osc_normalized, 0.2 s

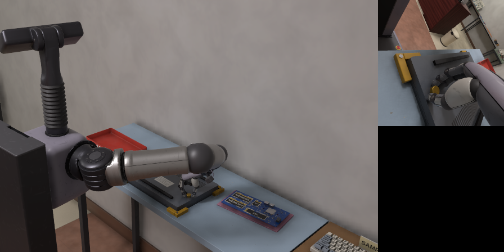R 462 -173 43, 1 -1 -100, -36 93 -1, 13, tips 13 26 104, 20 51 106, 5 52 106, -8 34 55. Base. Camera -658 -1068 991, 70 57 -43, 64 -77 3

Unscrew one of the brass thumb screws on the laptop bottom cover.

[0.000, 0.002, -0.003, 0.001, 0.003, 0.689, 1.00, 0.010, 0.052, -0.018, -0.010, -0.022, -0.015, 0.000, -0.030, -0.013, 0.001, 0.002, -0.018, 0.000, 0.000, 0.000]
